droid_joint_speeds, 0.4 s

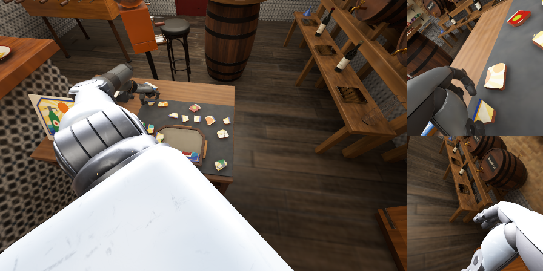R joints 71 78 -31 97 -101 92 -147, 560 -232 1346, 0 0 -100, 100 0 0, 96, tips 17 -13 122, 29 106 123, 6 107 125, -18 107 121. L joints -3 69 -6 37 124 -50 -76, 321 761 850, 3 1 -100, -100 3 -3, 27, tips 17 -16 108, 27 -76 109, 6 -44 74, -13 -40 67. Torso joints 772. Base. Head 47 57. Camera 97 51 1513, 37 40 -84, 73 -68 0

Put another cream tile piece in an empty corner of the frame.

[0.00, 0.01, 0.00, 0.01, 0.00, 0.00, 0.00, 0.00, 0.000, 0.000, 0.000, 0.000, 0.000, 0.000, 0.000, 0.000, 0.000, 0.000, 0.000, 0.000, 0.14, -0.08, 0.01, -0.20, -0.07, -0.06, -0.11, 0.79, 0.000, -0.013, 0.000, 0.001, 0.012, 0.000, 0.000, 0.000, 0.000, 0.000, 0.000, 0.000, 0.000, 0.000, 0.000, 0.000, 0.00, 0.00]
